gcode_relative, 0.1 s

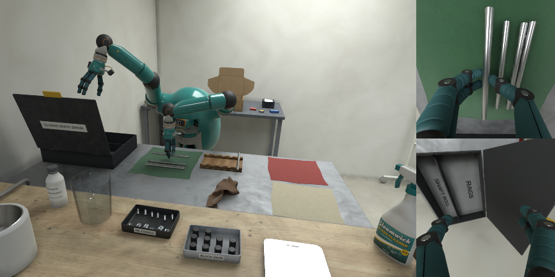R 590 -344 360, 25 -25 -93, 97 1 26, 120, tips 0 -69 145, 12 68 147, -12 68 146. L 502 4 43, 0 0 -100, 100 -1 0, 8, tips 0 13 145, 12 -12 146, -12 -12 146. Base. Camera 1723 395 621, -92 -15 -36, -17 99 3

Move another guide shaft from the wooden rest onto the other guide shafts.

T2 G91 G1 X0.3 Y-0.8 Z-0.2 A0.0 B0.0 C0.2 S0.0
